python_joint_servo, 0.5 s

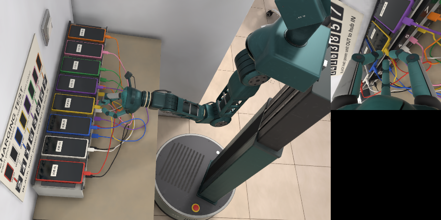R joints -32 -5 128 -20 -27 -163, 500 223 154, 77 33 -54, -49 -21 -84, 18, tips 0 -17 152, 15 9 152, -15 8 152. Torso joints 663. Base. Camera 205 733 1228, 7 -49 -87, -89 -41 17
arm.servo_j([-0.565, -0.086, 2.237, -0.355, -0.473, -2.841])
arm.gripper.move(0.018)
arm.move_thumb(0.000, -0.017, 0.152)
arm.move_index(0.015, 0.009, 0.152)
arm.move_middle(-0.015, 0.008, 0.152)
torso.move(0.663)
base.move(0.000, 0.000, 0.000)

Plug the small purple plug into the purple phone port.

arm.servo_j([-0.559, -0.096, 2.191, -0.383, -0.419, -2.805])
arm.gripper.move(0.013)
arm.move_thumb(0.000, -0.012, 0.152)
arm.move_index(0.012, 0.007, 0.152)
arm.move_middle(-0.011, 0.006, 0.152)
